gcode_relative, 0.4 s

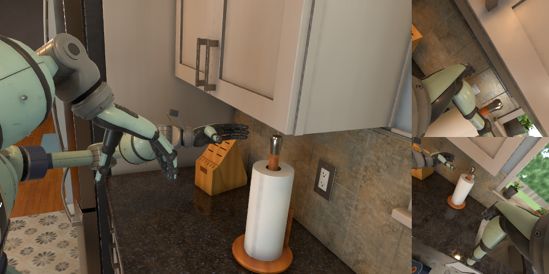R 386 -237 421, 0 0 -100, 100 0 0, 96, tips 15 -12 123, 21 106 124, 4 106 125, -13 107 122. L 733 37 372, 57 -82 6, -82 -57 3, 96, tips 15 36 106, 21 -130 107, 4 -130 108, -12 -131 104. Camera 305 -742 669, 36 87 -33, 93 -37 5

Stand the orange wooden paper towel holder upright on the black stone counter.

T2 G91 G1 X-3.2 Y4.2 Z0.3
